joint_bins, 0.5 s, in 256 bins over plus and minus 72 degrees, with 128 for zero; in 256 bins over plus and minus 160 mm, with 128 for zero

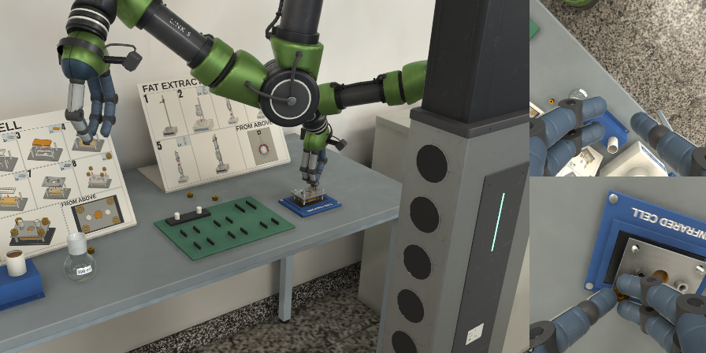R joints -35 0 74 -39 -85 -70, 401 -77 56, 0 1 -100, -38 92 1, 0, tips 0 -10 145, 12 8 146, -12 6 146. L joints 62 0 128 -39 -108 -129, 190 569 370, 0 0 -100, -67 74 0, 19, tips 0 19 146, 12 -17 146, -12 -17 146. Torso joints 803. Base. Camera -678 854 681, 75 -53 -40, -57 -82 2

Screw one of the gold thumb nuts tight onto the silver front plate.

141 141 111 177 95 215 1 128 128 128 128 128 128 128 128 128 128 128 128 128 128 128 40 128 128 128 128 128 128 128 128 128 128 128 128 128
